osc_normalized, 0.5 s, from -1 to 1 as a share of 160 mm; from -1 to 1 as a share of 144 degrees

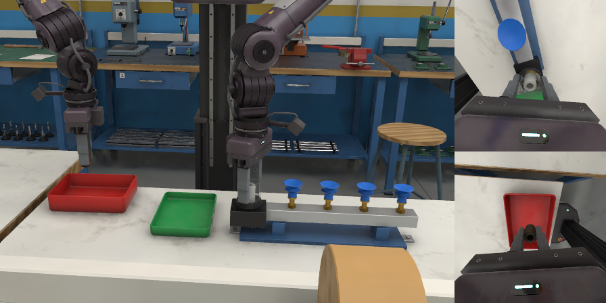R 322 -275 105, 0 0 -100, -99 -14 0, 23. L 439 95 89, 0 0 -100, 93 -37 0, 44. Base. Camera 1301 107 475, -94 -6 -33, -7 100 1

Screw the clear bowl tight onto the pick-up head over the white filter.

[0.000, 0.000, 0.000, 0.000, 0.000, 0.000, 0.76, 0.000, 0.007, -0.002, -0.001, 0.000, -0.275, 0.37, 0.000, 0.000, 0.000]
